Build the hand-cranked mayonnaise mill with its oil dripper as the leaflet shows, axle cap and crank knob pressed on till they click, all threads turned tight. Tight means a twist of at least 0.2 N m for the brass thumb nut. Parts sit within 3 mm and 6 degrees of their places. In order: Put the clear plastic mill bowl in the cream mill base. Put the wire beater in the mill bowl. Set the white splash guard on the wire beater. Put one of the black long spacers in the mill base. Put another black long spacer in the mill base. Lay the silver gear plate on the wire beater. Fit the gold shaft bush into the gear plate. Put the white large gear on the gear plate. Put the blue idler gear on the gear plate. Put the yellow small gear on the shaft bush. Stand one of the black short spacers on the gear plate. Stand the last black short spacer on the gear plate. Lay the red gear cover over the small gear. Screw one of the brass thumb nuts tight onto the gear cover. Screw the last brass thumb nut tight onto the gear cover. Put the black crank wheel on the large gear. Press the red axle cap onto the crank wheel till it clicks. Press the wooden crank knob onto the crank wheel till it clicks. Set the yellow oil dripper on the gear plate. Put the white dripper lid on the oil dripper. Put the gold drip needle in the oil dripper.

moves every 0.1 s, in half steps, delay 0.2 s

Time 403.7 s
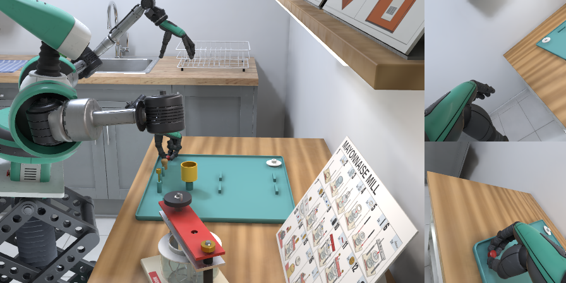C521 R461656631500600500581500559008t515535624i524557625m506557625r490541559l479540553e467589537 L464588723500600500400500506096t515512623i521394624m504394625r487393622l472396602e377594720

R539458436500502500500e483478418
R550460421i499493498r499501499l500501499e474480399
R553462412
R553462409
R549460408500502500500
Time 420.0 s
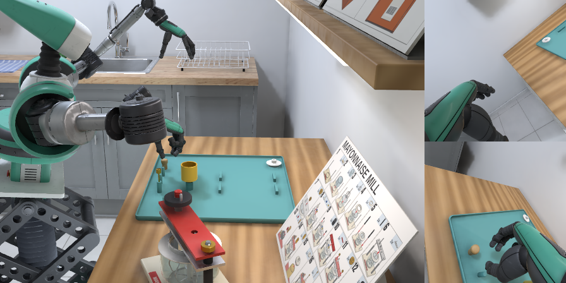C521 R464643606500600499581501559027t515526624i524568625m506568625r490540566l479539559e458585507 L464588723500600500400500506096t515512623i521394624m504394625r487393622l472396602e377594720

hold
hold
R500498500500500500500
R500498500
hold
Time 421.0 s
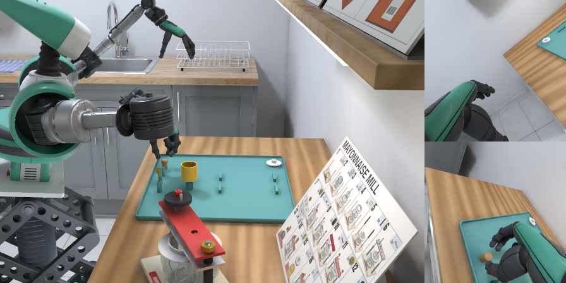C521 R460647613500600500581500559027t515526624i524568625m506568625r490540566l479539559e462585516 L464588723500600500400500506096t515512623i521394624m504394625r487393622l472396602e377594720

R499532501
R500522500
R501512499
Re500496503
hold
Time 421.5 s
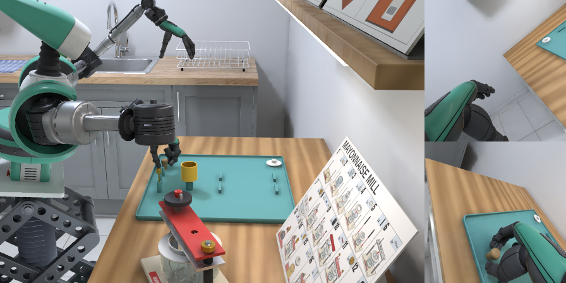C521 R460655613500600500580500559027t515526624i524568625m506568625r490540566l479539559e463590517 L464588723500600500400500506096t515512623i521394624m504394625r487393622l472396602e377594720

hold
Rt500503500i500498500m500498500
Rt500505500i500496500m500496500
Rt500505500i500496500m500496500
Rt500505500i500495500m500496500
Rt500504500i500495500m500496500
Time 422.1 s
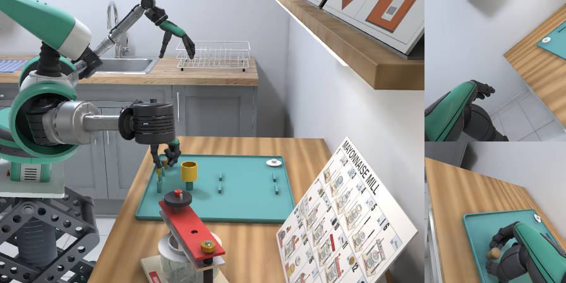C521 R460655613500600500580500559024t515527624i524567625m506566625r490540566l479539559e463589517 L464588723500600500400500506096t515512623i521394624m504394625r487393622l472396602e377594720

Rt500504500i500495500m500496500
Rt500504500i500495500m500495500
Rt500500499i500499500m500495500
Rt501505498i499498499m500499499
Rt501512496i499496498m500497498r500500498l500500498
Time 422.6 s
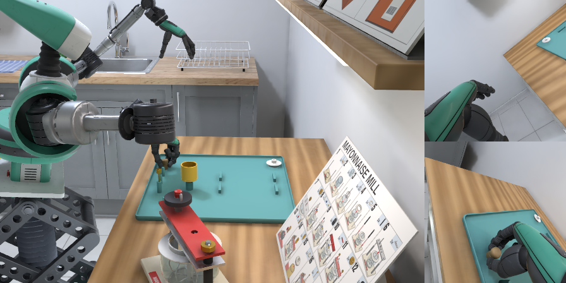C521 R460655613500600500581500559011t515533625i524559626m506560625r490540566l479539559e463589517 L464588723500600500400500506096t515512623i521394624m504394625r487393622l472396602e377594720

Rt501514496i499495498r500500497l501500497
Rm499495498
Rt502510497i499494498r500500497l501501498
Rr500500497l501501498
Ri498493498m500496498l500500498
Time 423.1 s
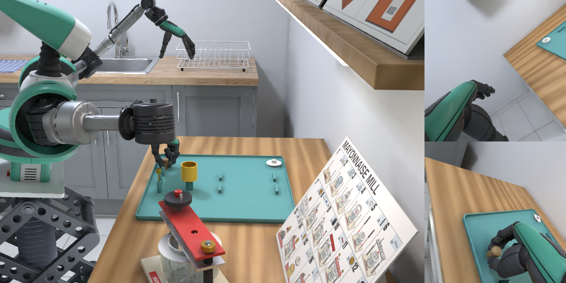C521 R460655613500600500581500559008t514536624i524559625m506559625r490540563l479539557e463589517 L464588723500600500400500506096t515512623i521394624m504394625r487393622l472396602e377594720

R500496500r500500497l500500498
R500482500
R502464496r500501497l500501498
R513454475500502500500
R528450453500504500500
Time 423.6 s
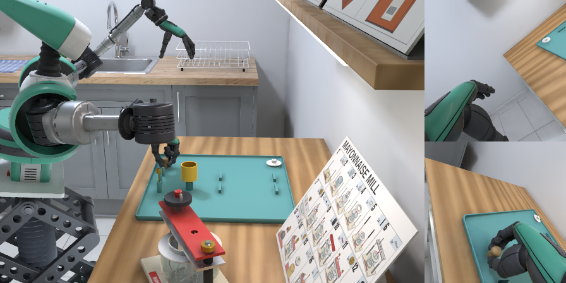C521 R460654613500600500581500559008t515536624i524559625m506558625r490540559l479540554e463588517 L464588723500600500400500506096t515512623i521394624m504394625r487393622l472396602e377594720

R539448433500504500500t502510497r500501499l500501499
R547448420500504500500i499492497e441492410
R547448415500504500500t502511497m500496498l500501499e431496406
R544448415500504500500t502511496r499501499
R543448413500504500500
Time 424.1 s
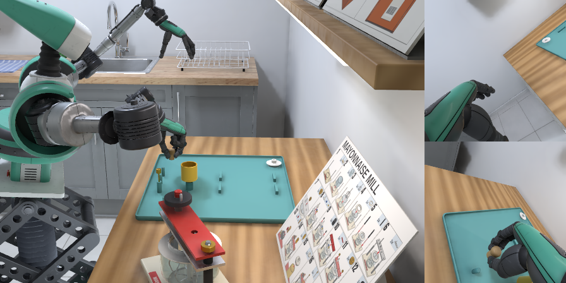C521 R467641600500600500582500557008t515536624i524559625m506558625r490542557l478542552e454585500 L464588723500600500400500506096t515512623i521394624m504394625r487393622l472396602e377594720

R540454410499506501500
R539460406499506501500
R535470401500506500500
R532474398500506500500
R530472398500506500500
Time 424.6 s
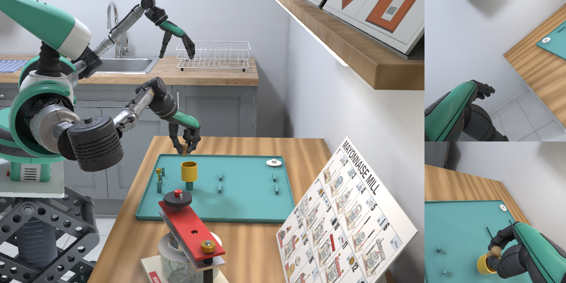C521 R478629577499600501584500554007t515536623i524559625m506558624r490543556l478542551e435589481 L464588723500600500400500506096t515512623i521394624m504394625r487393622l472396602e377594720

R525472397499506501500
R524472395499506501500
R521474395500506500500e440528484
R516474395500506500500e447530489
R510472394497506500500e454528493
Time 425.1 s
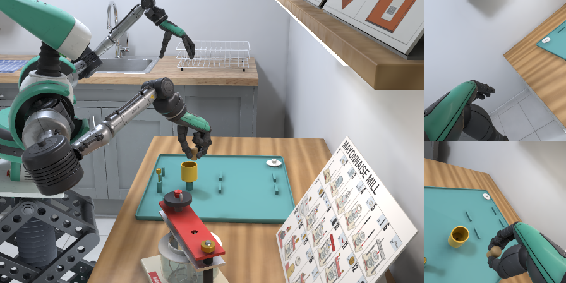C521 R485622551499600501587500549007t515536623i524559625m506558624r490543556l478542551e416597472 L464588723500600500400500506096t515512623i521394624m504394625r487393622l472396602e377594720

R507470394497506500500e456524493
R504472394500506500500e462522497
R499476394e466520498
R496474394499506501500e469518498
R493472393499506501500e479514500
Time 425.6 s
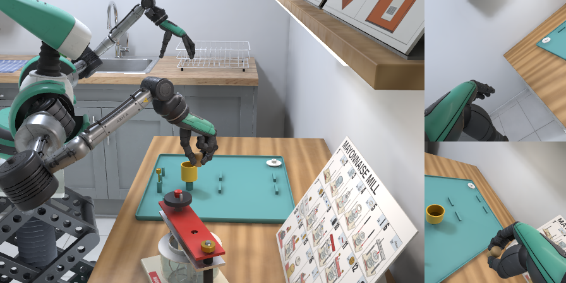C521 R487615524499600502589500545007t515536623i524559625m506558624r490543556l478542551e403604470 L464588723500600500400500506096t515512623i521394624m504394625r487393622l472396602e377594720

R487474393499506501500
R485474393499506501500t503511497i497492497
R483474394499506501500
R480476397499506501500
R478482404e493508501
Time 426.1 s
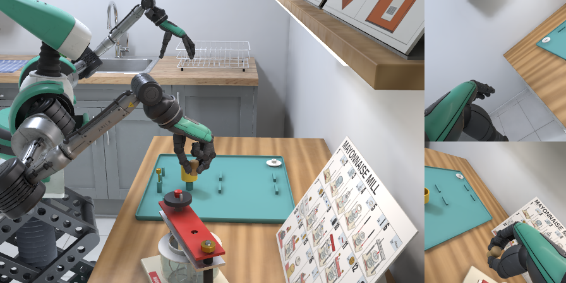C521 R485609496499600502591501541007t515536623i524559625m506558624r490543556l478542551e397608470 L464588723500600500400500506096t515512623i521394624m504394625r487393622l472396602e377594720

R480490415500504500500e496508501
R484496437500504500500e496506501
R488500457
R493500477
hold
